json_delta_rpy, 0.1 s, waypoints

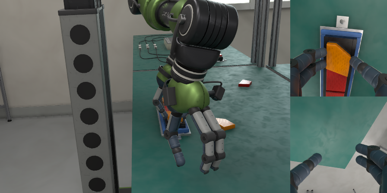R 145 -634 126, 6 -35 -93, 53 -78 33, 58, tips 0 -38 145, 12 37 147, -12 37 147. L 157 -246 54, 3 0 -100, -100 1 -3, 37, tips 0 27 145, 12 -28 146, -12 -28 146. Base. Camera 56 -1111 420, 2 94 -34, 100 -3 -5

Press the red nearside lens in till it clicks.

{"right": {"position": {"x": 0.0, "y": -0.1, "z": 0.0}, "rotation": {"roll": 0.1, "pitch": 0.0, "yaw": 0.2}, "grip": 0.47, "thumb": {"thumb_x": 0.0, "thumb_y": 0.3, "thumb_z": 0.0}, "index": {"index_x": 0.0, "index_y": 0.5, "index_z": 0.4}, "middle": {"middle_x": 0.0, "middle_y": 0.1, "middle_z": -0.1}}, "left": {"position": {"x": -0.6, "y": 0.6, "z": -5.8}, "rotation": {"roll": -0.4, "pitch": -0.1, "yaw": 0.4}, "grip": 0.19, "thumb": {"thumb_x": 0.0, "thumb_y": -7.8, "thumb_z": -1.9}, "index": {"index_x": 0.0, "index_y": 7.6, "index_z": -1.7}, "middle": {"middle_x": 0.0, "middle_y": 7.6, "middle_z": -1.8}}, "base": {"forward": 0.1, "left": -0.4, "turn_left": 0.0}}
